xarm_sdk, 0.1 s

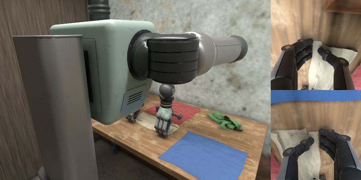R 399 -27 17, -2 1 -100, -100 0 2, 13, tips 0 -14 143, 23 16 146, 0 17 146, -23 16 146. L 408 203 18, -2 0 -100, 100 1 -2, 13, tips 0 14 143, 23 -16 146, 0 -17 146, -23 -16 146. Base. Camera -288 -435 520, 71 63 -32, 66 -75 -2
right.set_servo_cartesian([399.1, -26.7, 17.5, 178.7, 0.5, -89.8])
right.set_gripper_position(90)
right.move_thumb(0.0, -13.7, 143.0)
right.move_index(23.0, 16.3, 146.3)
right.move_middle(0.0, 17.4, 146.5)
right.move_ring(-23.0, 15.9, 146.1)
left.set_servo_cartesian([408.0, 203.0, 17.8, -178.7, -0.3, 90.4])
left.set_gripper_position(90)
left.move_thumb(0.0, 13.8, 143.2)
left.move_index(23.0, -15.8, 146.3)
left.move_middle(0.0, -17.3, 146.2)
left.move_ring(-23.0, -16.3, 146.1)
base.move(0.0, 0.0, 0.0)

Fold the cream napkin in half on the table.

right.set_servo_cartesian([400.0, -27.1, 15.6, 178.7, 0.4, -89.8])
right.set_gripper_position(169)
right.move_thumb(0.0, -24.7, 146.0)
right.move_index(23.0, 17.4, 146.5)
right.move_middle(0.0, 19.1, 147.1)
right.move_ring(-23.0, 18.0, 146.8)
left.set_servo_cartesian([408.8, 203.2, 16.0, -178.7, -0.3, 90.4])
left.set_gripper_position(177)
left.move_thumb(0.0, 24.8, 146.1)
left.move_index(23.0, -18.1, 146.5)
left.move_middle(0.0, -18.3, 147.2)
left.move_ring(-23.0, -17.3, 147.1)
base.move(0.0, 0.1, 0.0)
